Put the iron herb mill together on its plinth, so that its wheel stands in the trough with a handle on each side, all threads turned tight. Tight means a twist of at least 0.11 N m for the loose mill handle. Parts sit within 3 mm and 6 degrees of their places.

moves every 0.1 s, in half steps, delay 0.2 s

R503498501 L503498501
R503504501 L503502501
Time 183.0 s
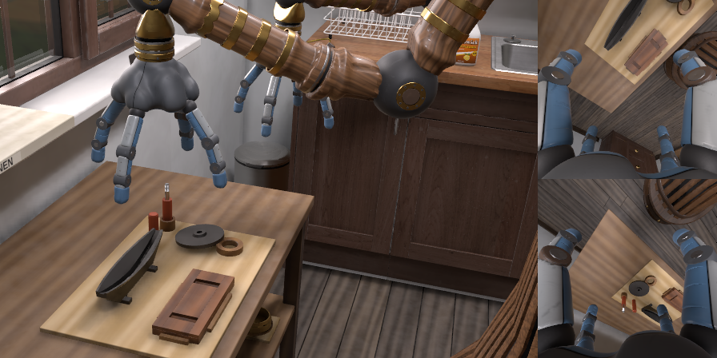C526 R516643629500600500465500406195t500390679i609500679m500609679r391500679e608577679 L462623508500600500535500594195t500610679i610500679m500390679r390500679e560588518

R502516499e496516499 L503514501e496516501
R504532499e496534499 L503532501e494534502
R504546501e497544499 L502546499e496542501
R503552501e497542497 L502550499e498540501
R503546501e497540499 L503544501e498540501
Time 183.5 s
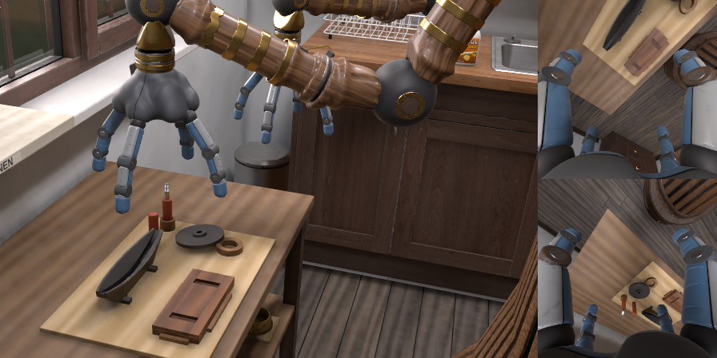C526 R516650629500600500465500406195t500390679i609500679m500609679r391500679e608583679 L462630508500600500535500594195t500610679i610500679m500390679r390500679e560594518

R503540501e496540499 L504540501e496540501
R503536501e496540499 L504538501e496540499
R503536501e496538499 L503536501e496540499
R502530499e494536502 L503528501e492536501
R502516499e492524503 L502514499e492524501
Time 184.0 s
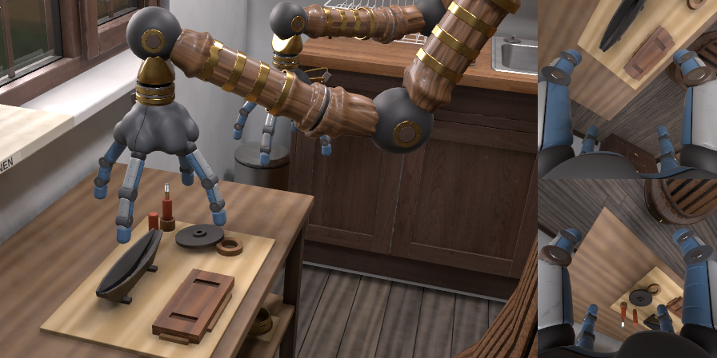C526 R516661629500600500465500406195t500390679i609500679m500609679r391500679e608593679 L462642508500600500535500594195t500610679i610500679m500390679r390500679e560603518

hold
hold
hold
hold
R503500501 L503500501
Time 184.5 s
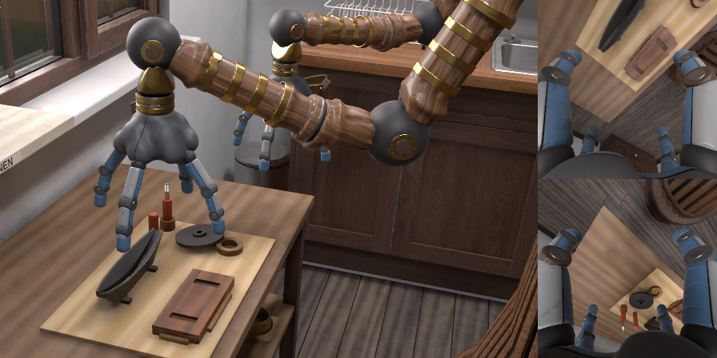C526 R516664629500600500465500406195t500390679i609500679m500609679r391500679e607598679 L462644508500600500535500594195t500610679i610500679m500390679r390500679e560609518

B504505502
B512515506
B521527511
B528537515
B532542517
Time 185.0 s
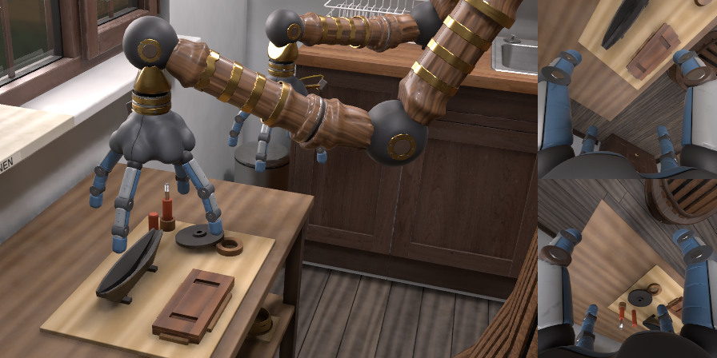C526 R510664624500600499467499406195t500390679i609500679m500609679r391500679e599598675 L458643502500600499533501594195t500610679i610500679m500390679r390500679e554609512

B532542517
B527536514
B519525510
B509512505
hold
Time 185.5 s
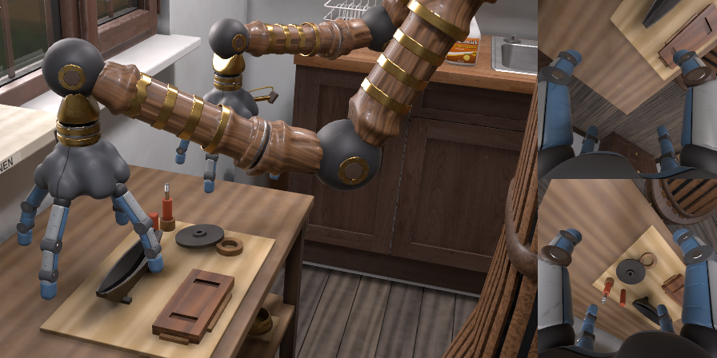C526 R484664601501600501472501404195t500390679i609500679m500609679r391500679e575598660 L438646476501600501528499596195t500610679i610500679m500390679r390500679e538609495

hold
hold
hold
hold
hold
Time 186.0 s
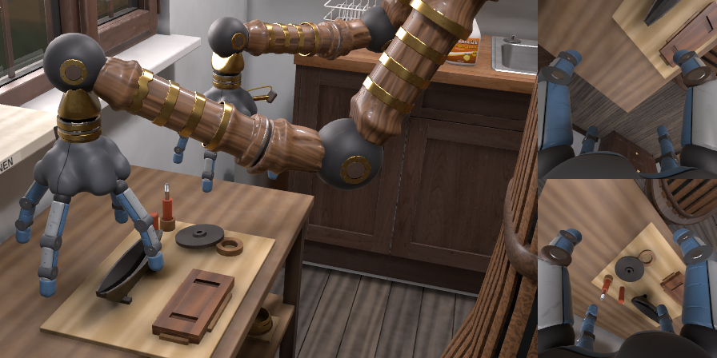C526 R484664601500600500472500404195t500390679i609500679m500609679r391500679e571598657 L439644476500600500527500596195t500610679i610500679m500390679r390500679e536609493

hold
hold
hold
Rt500501500i499500500m500499500r501500500 L510498511500508500500t500499500i499500500m500501500r501500500e498500524
Rt500507500i494500500m500494500r506500500 L517502517500514500500t500493500i493500500m500507500r507500500e503502545
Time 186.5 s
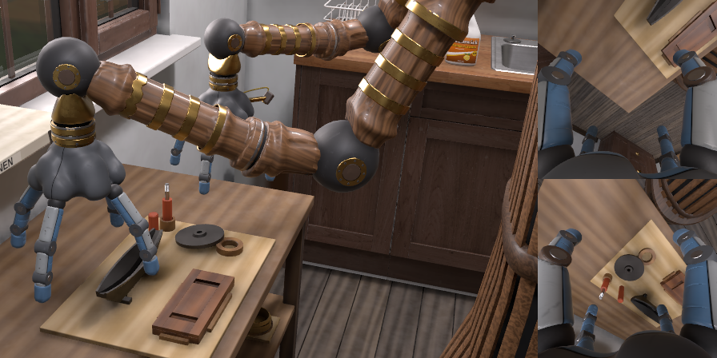C526 R484664600500600500472500404195t500390679i609500679m500609679r391500679e571598657 L439645475500600500527500596195t500610679i610500679m500390679r390500679e536609492

Rt500512500i488500500m500488500r512500500 L520504521500516500500t500488500i488500500m500512500r512500500e508502548
Rt500511500i489500500m500489500r511500500 L522504522500518500500t500489500i489500500m500511500r511500500e511502543
Rt500508500i489500500m500489500r511500500 L529504528498524501500t500492500i489500500m500511500r511500500e517504543
Rt500505500i489500500m500489500r511500500 L535506532498530501500t500495500i489500500m500511500r511500500e524506545
Rt500505500i489500500m500489500r511500500 L536506536499532498500t500495500i489500500m500511500r511500500e525506542
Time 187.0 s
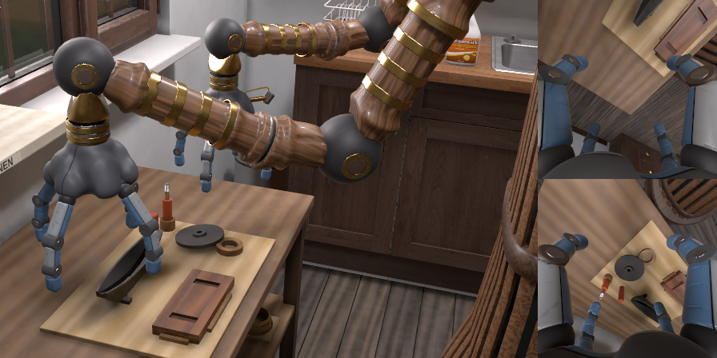C526 R484664600500600500472500404173t500404679i596500679m500596679r404500679e571598657 L444646481500600500544500590173t500596679i596500679m500404679r404500679e540610504

Rt500506500i489500500m500489500r511500500 L537506538499532498500t500494500i489500500m500511500r511500500e526504538
Rt500507500i489500500m500489500r511500500 L540508541500536500500t500493500i489500500m500511500r511500500e532506537
Rt500508500i489500500m500489500r511500500 L544510542500538500500t500492500i489500500m500511500r511500500e537508534
Rt500508500i489500500m500489500r511500500 L546510547499542498500t500492500i489500500m500511500r511500500e539508527
Rt500509500i489500500m500489500r511500500 L548514557499550498500t500491500i488500500m500512500r512500500e546510511
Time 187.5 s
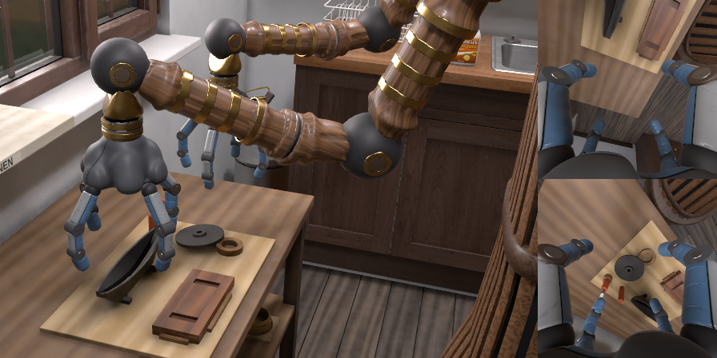C526 R484664600500600500472500404146t500414679i579500679m500579679r421500679e571598657 L454648491499600500571500570146t500587679i579500679m500421679r421500679e551613513

Rt500509500i489500500m500489500r511500500 L546520564499558498500t500491500i495500500m500505500r505500500e550514493
Rt500509500i488500500m500488500r512500500 L538524567499560498500t500491500i495500500m500505500r505500500e542514481
Rt500509500i488500500m500488500r512500500 L526528567501560497500t500491500e528510482
Rt500510500i488500500m500488500r512500500 L512532566502562499500t500501500e513504493
Rt500511500i487500500m500487500r513500500 L499536564502562499500t500495499i488500498m500512498r512500498
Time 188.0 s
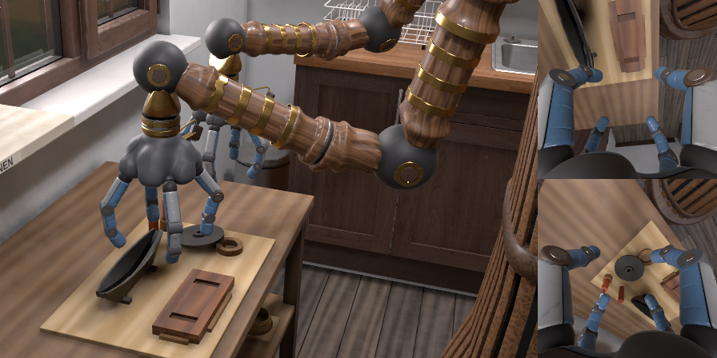C526 R484664600500600500472500404118t500426679i564500679m500564679r436500679e571598657 L464653507499600499596501529124t500574679i569500679m500431679r431500679e563616511

Rt500512500i487500500m500487500r513500500 L488538562502560499500t500497500i499500500m500501500r501500500
Rt500512500i487500500m500487500r513500500 L477540561502560499500t500495500
Rt500513500i487500500m500487500r513500500 L464544561502562499500t500497500
Rt500513499i487500499m500487499r513500499 L455548560501562502500
Rt500513499i492500499m500492499r508500499 L451548560501560502500t500499500
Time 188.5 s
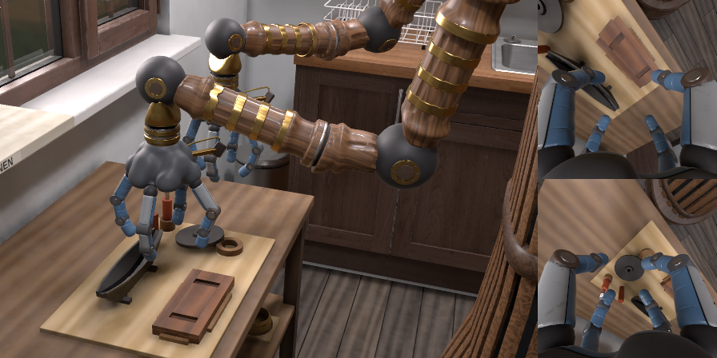C526 R484664600500600500472500404078t500446679i544500679m500544679r456500679e571598657 L460666526501600500593499464114t500568679i566500679m500434679r434500679e561616515

Rt500513500i494500500m500494500r506500500 L449548560501560502500
Rt500512500i496500500m500496500r504500500 L449548560501560502500
Rt500502500i498500500m500498500r502500500 L453544553501556502500
Rt500505498i488500496m500488496r512500496 L465532540501542504500
Rt500503500i499500500m500499500r501500500 L479520524501526504500
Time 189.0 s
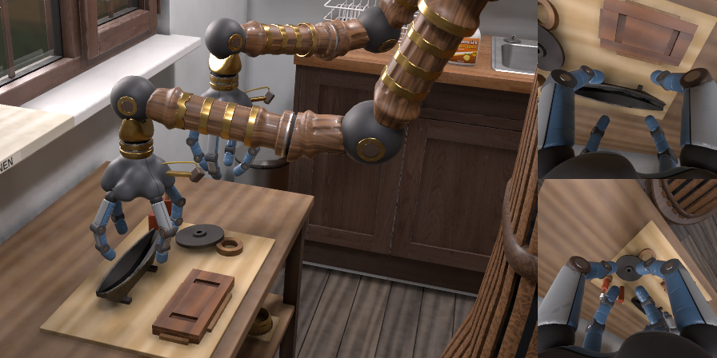C526 R484664600500600500472500404051t500464679i534500679m500534679r466500679e571598657 L447679541501600500563499422114t500567679i567500679m500433679r433500679e551611523

Rt500505499i495500498m500495498r505500498 L491508512501512502500
Rt500498501i504500502m500504502r496500502 L498500501501504502500
Rt500499501i502500501m500502501r498500501
Rt500504499i495500498m500495498r505500498 L502498499
Rt500503500i502500500m500502500r498500500
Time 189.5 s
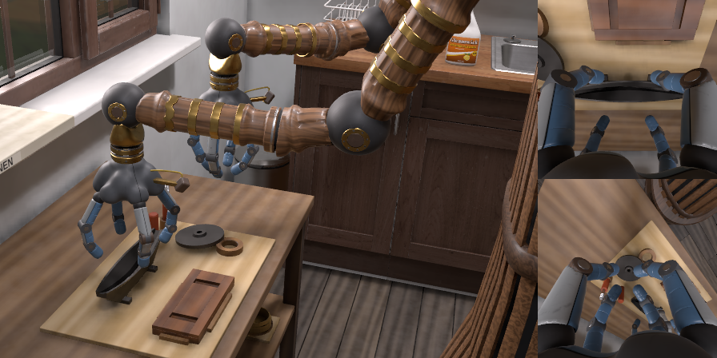C526 R484664600500600500472500404044t500466678i530500678m500530678r470500678e571598657 L443683546500600500548500412114t500567679i567500679m500433679r433500679e545608526

hold
R501498497t500499501 L503498497
Ri502500501m500502501r498500501
hold
L502498499
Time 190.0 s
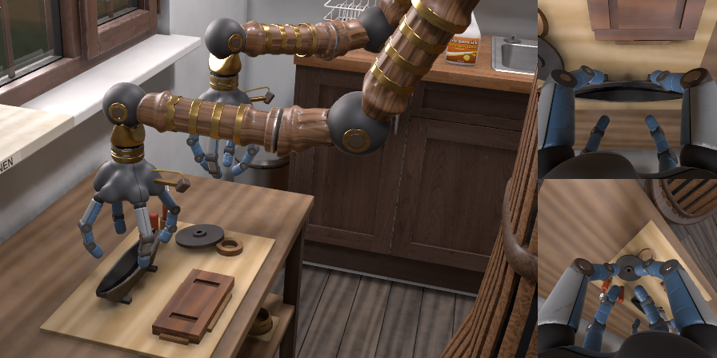C526 R484664600500600500472500404045t500468679i532500679m500532679r468500679e571598657 L443683546500600500548500412114t500567679i567500679m500433679r433500679e546608525

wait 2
L499506498
L499518498t500499500i499500500m500501500r501500500
L499532498t500495500i495500500m500505500r505500500
L502540499500498500500t500494500i494500500m500506500r506500500e488492508
L502540499t500489500i489500500m500511500r511500500
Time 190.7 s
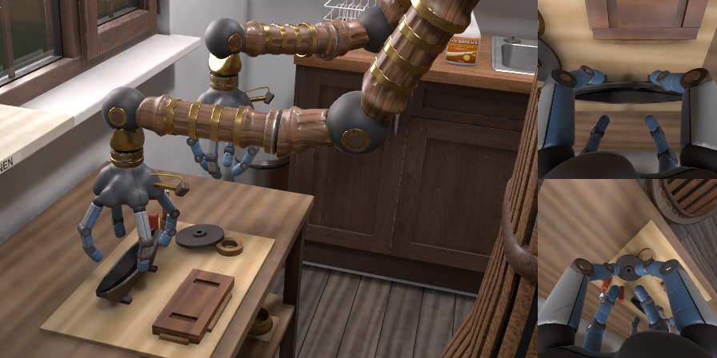C526 R484664600500600500472500404045t500468679i532500679m500532679r468500679e571598657 L442686546500600500548500412113t500567679i566500679m500433679r433500679e545608526

L502534499t500488500i488500500m500512500r512500500
R504498499 L502522499t500488500i488500500m500512500r512500500
L502508499t500495500i494500500m500506500r506500500
L501502497t500495500i494500500m500506500r506500500
L503502497t500495500i494500500m500506500r506500500
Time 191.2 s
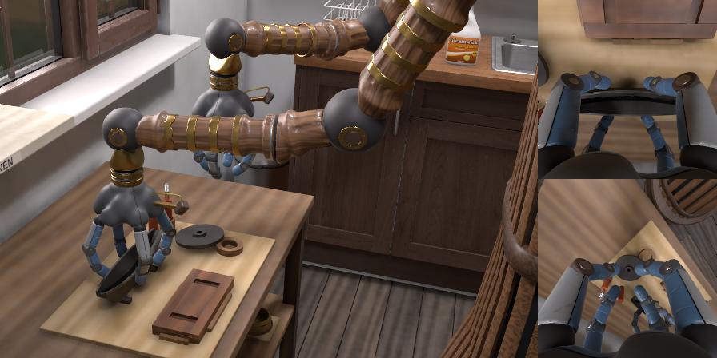C526 R484664600500600500472500404045t500468679i532500679m500532679r468500679e571598657 L442695546500600500549500413082t500551679i552500679m500448679r448500679e544607526

L504502499t500495500
L502500499t500495500i494500500m500506500r506500500
Lt500495500i494500500m500506500r506500500
Lt500499500i494500500m500506500r506500500
Li494500500m500506500r506500500
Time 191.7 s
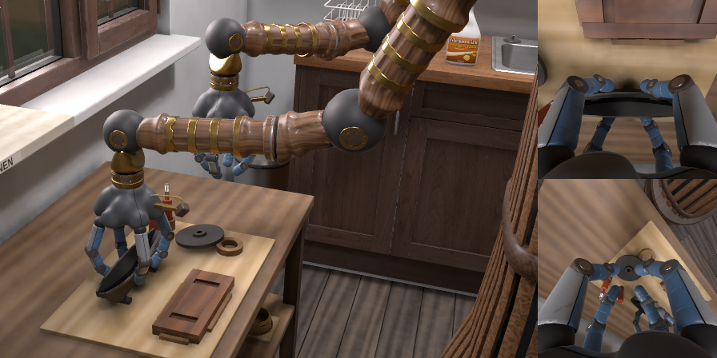C526 R484664600500600500472500404045t500468679i532500679m500532679r468500679e571598657 L442695546500600500549500413069t500544679i544500679m500456679r456500679e544607526

Li494500500m500506500r506500500
Li499500500m500506500r506500500
Lm500506500r506500500
Lt500498499i497499498m500502499r502500499
Lt500495498i490499496m500505497r506500497
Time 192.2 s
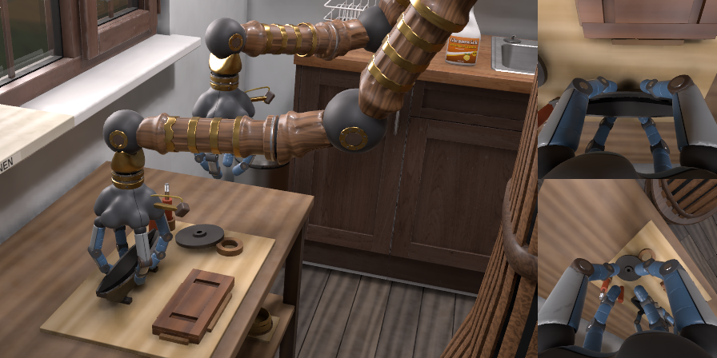C526 R484664600500600500472500404045t500468679i532500679m500532679r468500679e571598657 L442695546500600500549500413061t500545679i539501680m500464680r464500680e544607526

Lt500491497i485499495m500510495r510501495
R502498499 Lt500489496i483499494m501513494r513501494
Lt500491497m501512495
Li488498495r512502495
Li489497496
R497500497500490500500 L502480499m502511496
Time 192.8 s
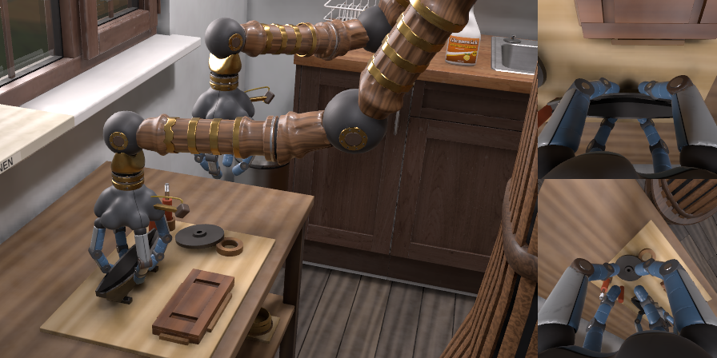C526 R484664600500600500472500404045t500468679i532500679m500532679r468500679e571598657 L442696546500600500549500413052t500540677i534502678m499468678r467499678e544607526

R489502493500476500500 L504462499i489496496
R480504490500460500500 L518448492499500498500
R471506489500448500500 L540440480r512504495
R466508487500442500500 L559456469499500496500
R465508485499438503500 L570480463500500494500
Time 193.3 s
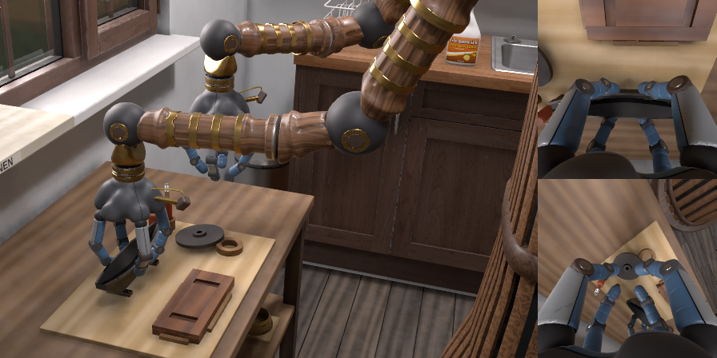C526 R480665598501600500495500400045t500468679i532500679m500532679r468500679e563593659 L445689545501600500549500413052t500539677i534502678m499467678r467498678e549610523

R465508485499438503500 L575496459499500492500i489495495m503512495
R466508487498440501500 L575500459
R466508487498440501500 L575500461498500494500
R466508487499438503500 L573498462497500492500
R466508487501438502500e450462486 L561496468500500494500
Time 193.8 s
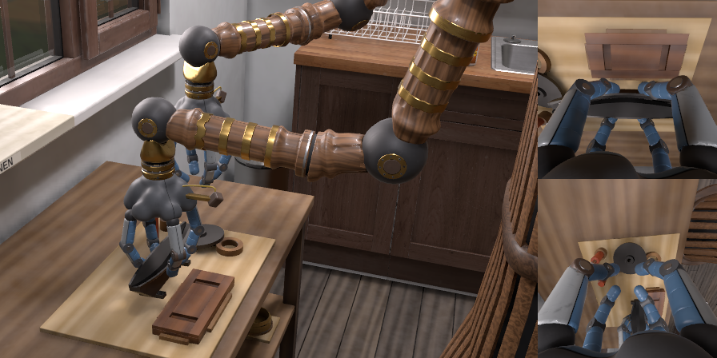C526 R469668595501600500551499414045t500468679i532500679m500532679r468500679e550583658 L464686534504600499549497413052t500539677i534502678m499468678r467499678e564617509

R466506487500438500500e451462481 L545498476500500494500i489494495m504512494r512505495
R466506487498438501500e457468475 L525496487
R466508487498440501500e460470471
R466508487499440503500
R466508487499438503500
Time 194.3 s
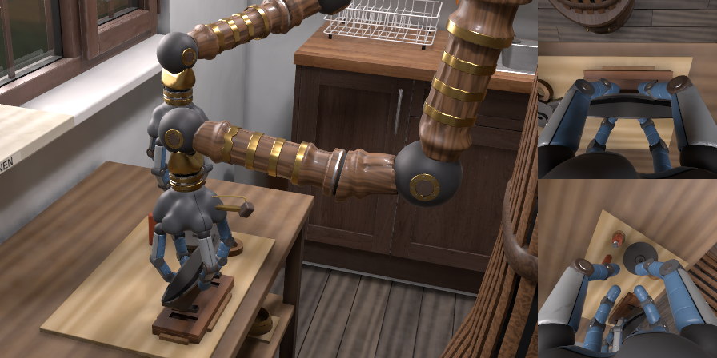C526 R460670591501600500588499453045t500468679i532500679m500532679r468500679e540575654 L476687528508600498549494413052t500539677i534501678m499468678r467499678e571619501

R471508489499438503500
R475506490501440502500
R480512490500440500500
R481522494498440501500
R488524496499450503500 Lt500495499i490493496m505512495r512506495
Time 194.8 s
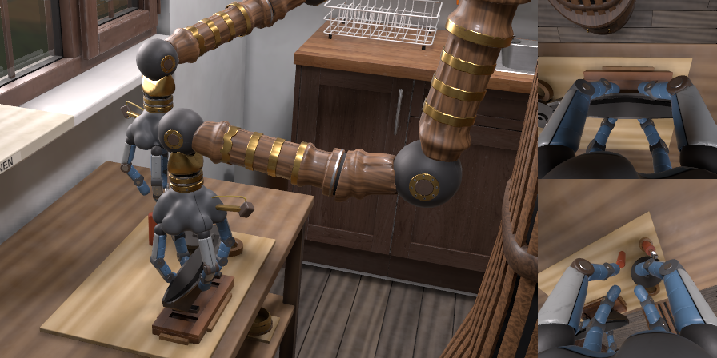C526 R450674587501600500599499515045t500468679i532500679m500532679r468500679e530569644 L476687528509600498549494413052t500539677i534501678m499468678r467499678e571619502

R496518499499464503500
R502510499500480500500
hold
hold
R503498503499500503500
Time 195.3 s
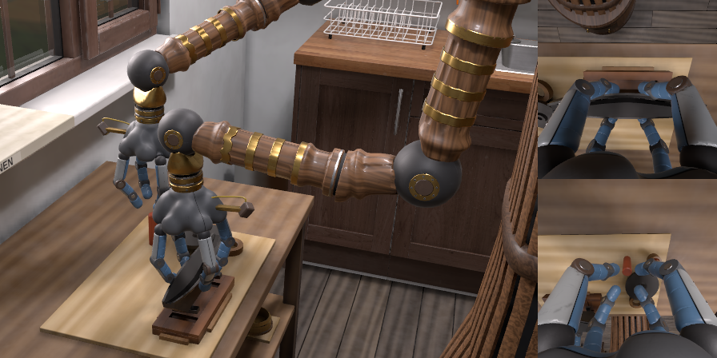C526 R447679586501600500587499548045t500468679i532500679m500532679r468500679e528568639 L476687528509600498549494413052t500540678i534501678m499468678r467499678e571619502

hold
L503492501
Li489492495m506512495r512507495
hold
hold
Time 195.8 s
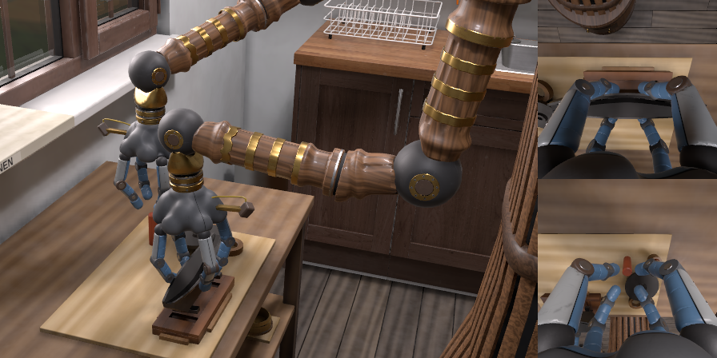C526 R447679587500600500587500548045t500468679i532500679m500532679r468500679e528569640 L476687528509600498549494413052t500540678i534501678m499468678r467499678e571619502

R504496501
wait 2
R504510501 L500498500499500503500
R504522501502500499500t500503500i498500500m500498500r502500500 L500506500499500504500
R504532499t500502499i498500499m500498499r502500499e493504467 L502510499
R502536499t500505498i493500497m500493497r507500497e495502468 L500506500
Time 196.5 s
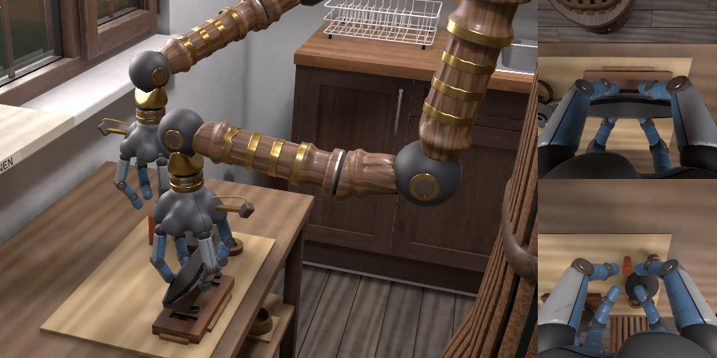C526 R447680587500600500587500548045t500468679i532500679m500532679r468500679e529569640 L475688528508600498549494413052t500540678i534501678m499467678r467499678e571619501

R502534499t500504500i496500500m500496500r504500500e491498469 L498502501t499495498m507512495r512508495
R503528501t500506501i492500501m500492501r508500501e486486473 L497498503501500502500
R503514503t500499501i501500501m500501501r499500501e487486481 L501498502503500508500
R503504503t500504499i494500498m500494498r506500498e492492488 L504498501501500510500
R504500501t500504500i497500500m500497500r503500500e494496489 L508500499501500510500
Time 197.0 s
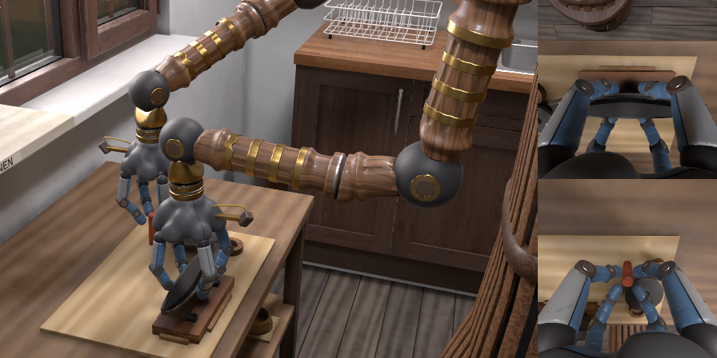C526 R447690586501600501587499549033t500474679i527500678m500527678r473500678e526569633 L475691528507600498549495413052t500540678i534501678m499468678r467499678e571619501

R503500501t500504500i497500501m500497501r503500501e495498487 L508500499503500509500
Rt500504500i498500501m500498501r502500501e498498488 L506498500
Rt500504500i496500500m500496500r504500500 L504496501
Rt500504500i495500500m500495500r505500500
Rt500504500
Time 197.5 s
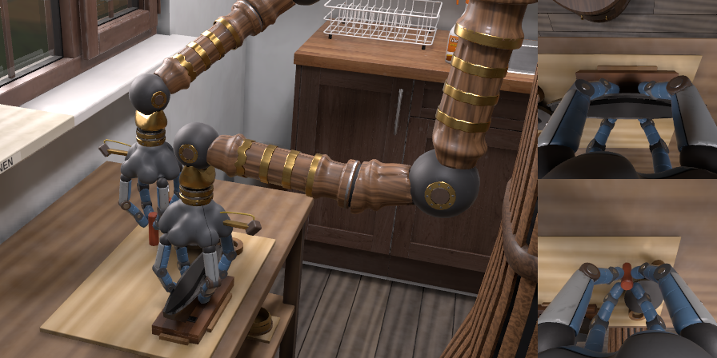C526 R447691587501600500588499548024t500478678i522500679m500522679r478500679e525567632 L475693528499600500549501413052t500540678i534501678m499468678r468500678e576620495

R504498501t500499500i498500500m500501500r502500500
Rt500503498i495500497m500495497r505500497
Rt500506496i490500494m500490494r510500494
Rt500509495i487500492m500486492r513500492
Ri488500493m500487493r512500493
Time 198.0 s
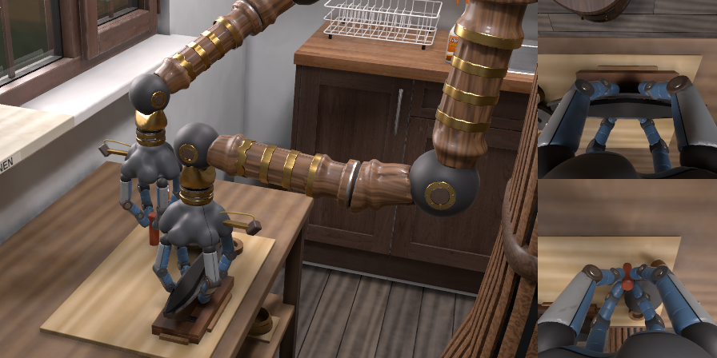C526 R447691587501600500587499548020t500481679i519500679m500520679r481500679e525567632 L475693528499600500549501413052t500540678i534501678m500468678r468500678e576620495

Rm500488494
Rt500509496i486500493m500486493r514500493 L503502501t499496499i492496497m504508496r509504496
Rt500511494i483500491m500483491r517500491 L502500499t500499500i497498499m502503499r503502499
R503496501i483500490r517500490 L502494499t500501500i501501500m499499500r499499500
R503484501t500511494m500483490 Lt500502500i502501500m499497501r497499501
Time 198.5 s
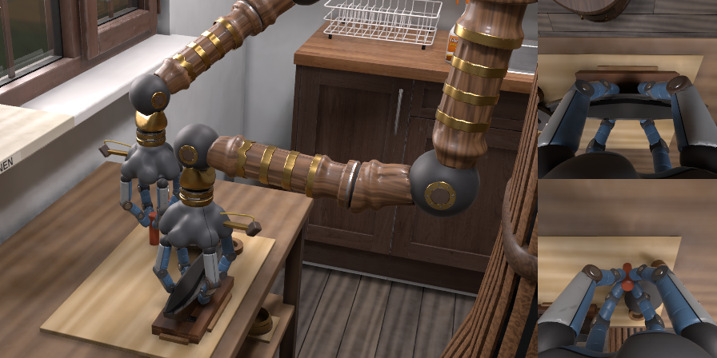C526 R447691587501600500587499548016t500482678i518500678m500518678r482500678e525567632 L475694528499600500549501413050t500539677i533500678m501470677r469501677e576620495

R504472501 Lt500503500i503500500m499497500r497500500
R504460501 Lt500503500i503500500m500497500r497500500
R503448501 Lt500506500i508499500m500492500r492500500
R501420502500504500500e490462537 Lt500512501i516499500m501484501r481500500
R503396503500508500500e487450549 L503494501t500516501i519499500m501479501r478500500
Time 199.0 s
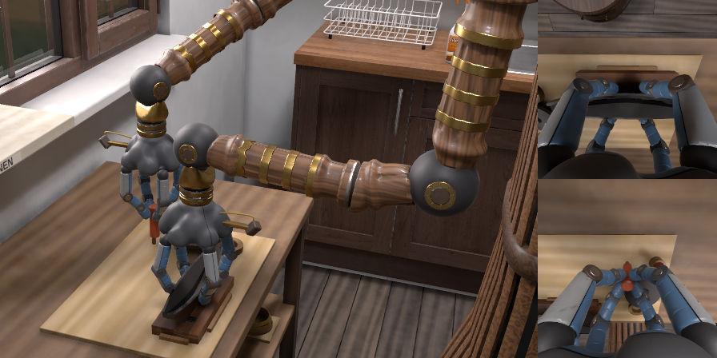C526 R448685587500600501587499548016t500482678i518500678m500518678r482500678e525565636 L475693527499600500549501413058t500543678i537501678m499465678r465500678e576620495

R505384507497508499500e492446556 L503476501t500518501i520500501m501478501r479500501
R511388519497510499500e497450558 L504454505t500518500i519500500m500479500r481500500
R527414552499514498500e516462575 L502434525500502500500t500518500i519500500m500480500r482500500
R544450584499518498500e535480589 L499426551500506500500t500516500i517500500m500483500r484500500
R555482604499520498500e552496594 L497450584500508500500t500509500r489500500
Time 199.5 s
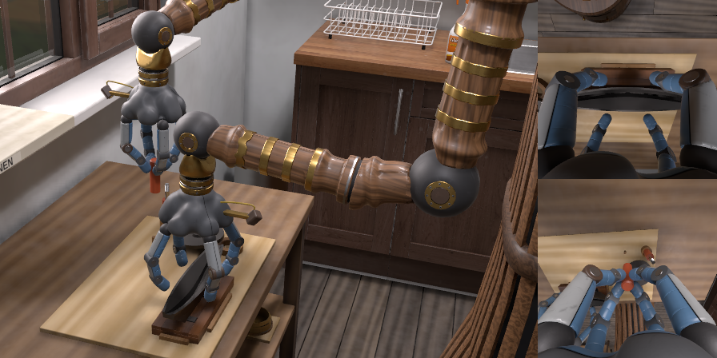C526 R450656592499600500592501540016t500482678i518500678m500518678r482500678e525550657 L475684530499600501548501413117t500571679i566500679m500434679r434500679e575619496

R556498612499520498500e561502589 L497480607499510498500t500502500
R558506611499520498500e565504583 L496494616497512499500t500498500
R557504607499520498500e567502576 L494496616500512500500
R557504607501518497500e569502571 L496498616500512500500
R556504605501520497500e569500565 L497496613500512500500e470480578
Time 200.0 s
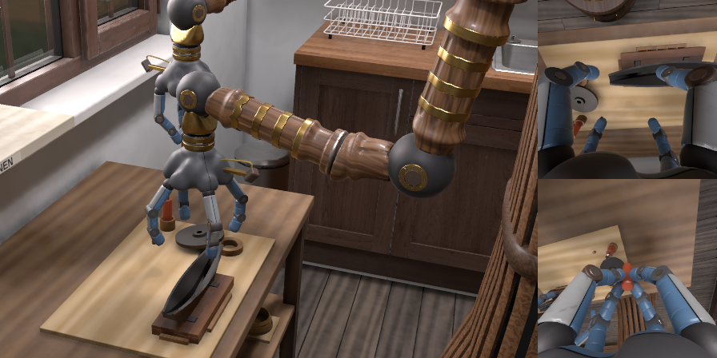C526 R465654621499600499598501522016t500482678i518500678m500518678r482500678e543549683 L474677558500600500540500408135t500578679i577500679m500423679r423500679e568617511

R555506602499520498500e571498558 L497500611502514499500e470476578
R551504597500518500500 L495508608502514499500e470472572
R541502575502514499500 L497536588501512502500e472474559
R527502548501510497500 L497562565503510501500e477480542
R513500519 L498562530503508501500
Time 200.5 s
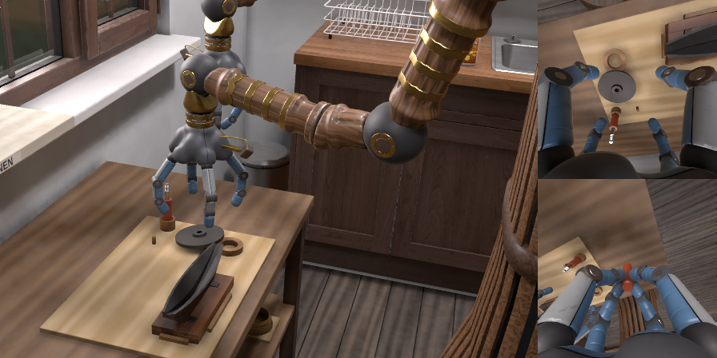C526 R478656647499600499600501506016t500482678i518500678m500518678r482500678e560549697 L473679586500600500529500404134t500577679i577500679m500423679r423500679e561612527

L500546506503504501500
R501496496 L502526495
hold
hold
hold
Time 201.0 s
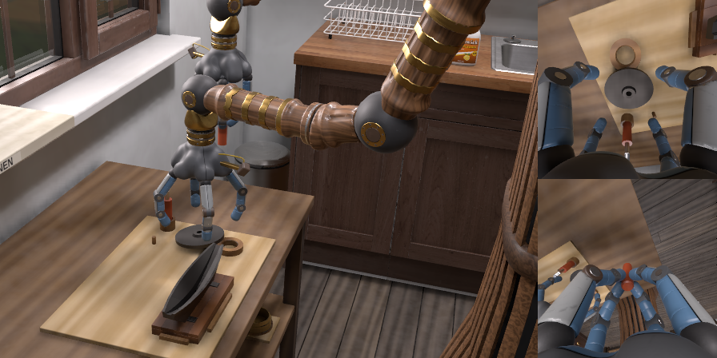C526 R481656651500600500600500503016t500482678i518500678m500518678r482500678e565548700 L473692592500600500524500403134t500577679i577500679m500423679r423500679e558610533

hold
hold
R501498496 L501498496
R498498494 L500498494
hold
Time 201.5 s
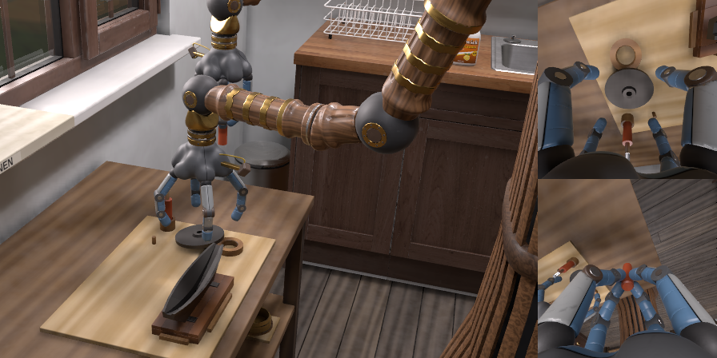C526 R481656651501600499600499503016t500482678i518500678m500518678r482500678e565548700 L473692592500600500524500403134t500577679i577500679m500423679r423500679e559610533

hold
hold
L499508498500502500500
L496520495498502501500t500497500i498500500m500502500r503500500
L498530494t500495500i495500500m500505500r505500500
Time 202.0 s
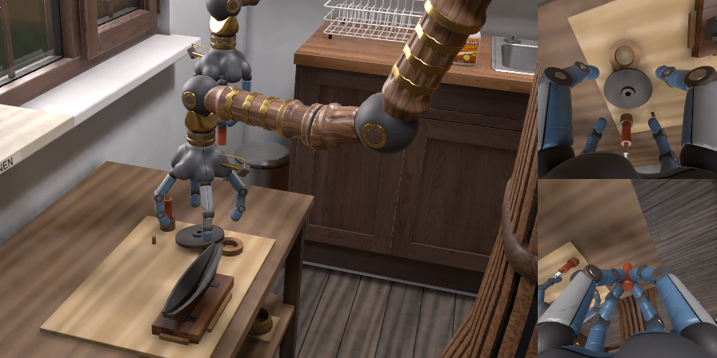C526 R480656651501600500600499503016t500482678i518500678m500518678r482500678e564548700 L472693592500600500524500403134t500577679i577500679m500423679r423500679e558610533

L499532498i493500500r505500500
L501528497t500495500i495500500m500505500r505500500
L499522498t500496500i495500500m500505500r505500500
L491510505t500495500i496500500m500505500r505500500
L481500511t500498500i496500500
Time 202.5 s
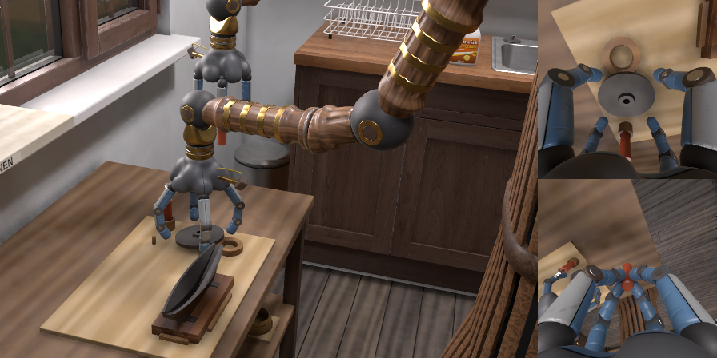C526 R480656651501600500600499503016t500482678i518500678m500518678r482500678e564548700 L472700591500600499524499403123t500571679i571500679m500429679r429500679e557609533

L475498513t500493499i489500499m500510499r510500499
L475498513t500493499i487499499m500510499r510500499
L482496508t500491499i484499498m500510499r510500499
Lt500493499i487500498m500503499r504500499
Lt500495499i491502499m500498500r498500500
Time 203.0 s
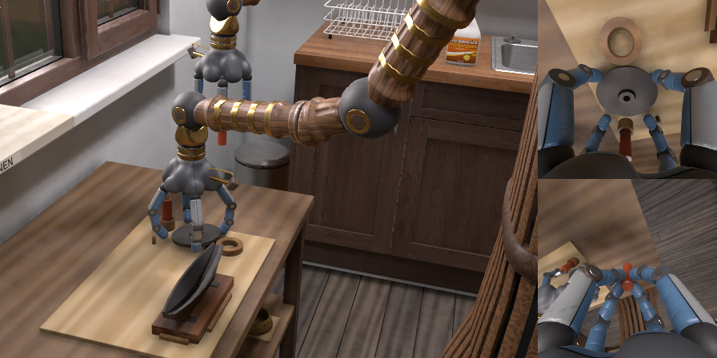C526 R480656651501600500600500503016t500482678i518500678m500518678r482500678e564548700 L467701595501600499523499403108t500569679i569499679m500441678r441500678e551605538

Lt500497500i495504500m500495501r495500501
Lt500499500i497505500m500494501r494500501
Li499502500m500497500r497500500
L504498494t500499500i500499500m500502500r502500500
L507498491t500501500i501497500m500503499r503500499
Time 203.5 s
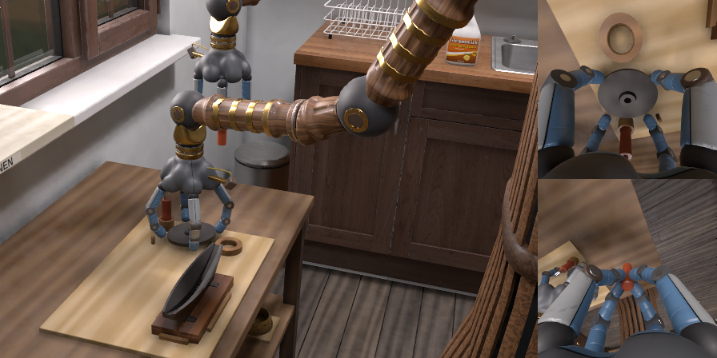C526 R480656651501600500600499503016t500482678i518500678m500518678r482500678e565548700 L466701595500600499524499403111t500568679i567500679m500437679r438500678e551605538

L508502493502498499500t500502500i502497500m500502500r502500500
L503504497t500497500i497501500m500500501r499500501
L503504497500500500500t500495500i495502500m500500501
L503504497
Rt500512493i483500490m500484491 Lt500495500i495501500
